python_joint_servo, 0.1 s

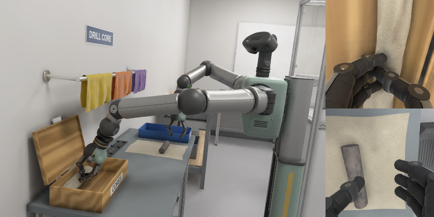R joints 112 36 -116 115 -71 10 -14, 474 -173 97, 0 0 -100, -100 -2 0, 44, tips 0 -32 145, 23 30 147, 0 30 147, -23 30 146. L joints 92 49 -108 60 -53 1 -70, 730 474 50, 42 5 -91, 90 9 42, 0, tips 0 2 142, 23 1 145, 0 -9 149, -23 -1 145. Torso joints 697. Base. Camera 210 1459 534, 21 -96 -17, -97 -23 7
right.servo_j([1.960, 0.628, -2.031, 2.012, -1.236, 0.183, -0.250])
right.gripper.move(0.044)
right.move_thumb(0.000, -0.032, 0.145)
right.move_index(0.023, 0.030, 0.147)
right.move_middle(0.000, 0.030, 0.147)
right.move_ring(-0.023, 0.030, 0.146)
left.servo_j([1.608, 0.847, -1.877, 1.046, -0.931, 0.012, -1.221])
left.gripper.move(0.000)
left.move_thumb(0.000, 0.002, 0.142)
left.move_index(0.023, 0.001, 0.145)
left.move_middle(0.000, -0.009, 0.149)
left.move_ring(-0.023, -0.001, 0.145)
torso.move(0.697)
base.move(0.000, 0.000, 0.000)

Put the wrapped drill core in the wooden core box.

right.servo_j([1.959, 0.625, -2.032, 2.006, -1.236, 0.185, -0.253])
right.move_index(0.023, 0.030, 0.146)
right.move_middle(0.000, 0.030, 0.146)
left.servo_j([1.600, 0.834, -1.878, 1.022, -0.919, 0.019, -1.228])
left.move_thumb(0.000, -0.002, 0.140)
left.move_index(0.023, 0.003, 0.144)
left.move_middle(0.000, 0.004, 0.144)
left.move_ring(-0.023, 0.001, 0.144)
